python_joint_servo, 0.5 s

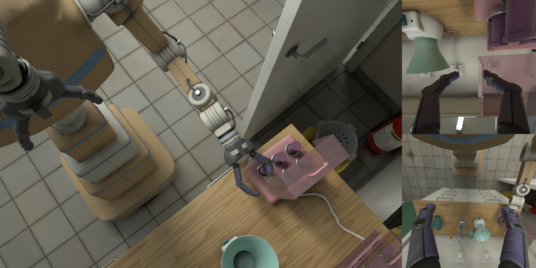R joints 163 -18 -136 65 27 90 164, 281 45 644, 0 0 -100, 0 100 0, 126, tips 0 -74 146, 0 74 147. L joints 10 18 -4 93 -5 -23 -71, 596 341 306, 98 -4 -21, 4 100 1, 43, tips 0 33 147, 0 -27 147. Torso joints 596. Camera 597 122 1193, -24 19 -95, 61 79 0
right.servo_j([2.842, -0.312, -2.373, 1.142, 0.468, 1.566, 2.857])
right.gripper.move(0.126)
right.move_thumb(0.000, -0.074, 0.146)
right.move_index(0.000, 0.074, 0.147)
left.servo_j([0.176, 0.312, -0.070, 1.631, -0.095, -0.410, -1.242])
left.gripper.move(0.043)
left.move_thumb(0.000, 0.033, 0.147)
left.move_index(0.000, -0.027, 0.147)
torso.move(0.596)

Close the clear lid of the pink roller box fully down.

right.servo_j([2.842, -0.313, -2.371, 1.141, 0.467, 1.566, 2.858])
left.servo_j([0.182, 0.192, -0.185, 1.662, 0.065, -0.462, -1.378])
left.gripper.move(0.034)
left.move_thumb(0.000, 0.024, 0.145)
